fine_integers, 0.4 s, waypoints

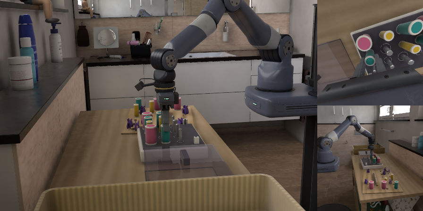R 564 305 892, 0 0 -100, 0 -100 0, 29. Base. Camera 703 1532 1256, -9 -97 -23, -99 10 -3
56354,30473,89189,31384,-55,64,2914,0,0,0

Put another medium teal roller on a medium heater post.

56400,30456,89074,31369,-54,49,4411,-4,12,0
